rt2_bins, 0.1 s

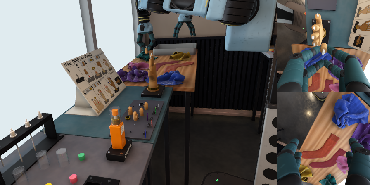R 463 -403 1117, 0 0 -100, 67 74 0, 112, tips 19 -66 131, 19 66 131, -19 66 131, -19 -66 131. L 539 -20 1091, -5 0 -100, 95 32 -5, 9, tips 18 12 129, 19 -13 130, -19 -5 127, -19 5 127. Base. Camera -27 976 1275, 51 -78 -36, -85 -52 -7

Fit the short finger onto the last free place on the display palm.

0 128 128 128 128 128 128 0 128 128 128 128 128 128 128 128 128 128 128 128 124 123 120 128 129 134 255 128 128 128 128 128 128 128 128 128 128 128 128 128 128 128
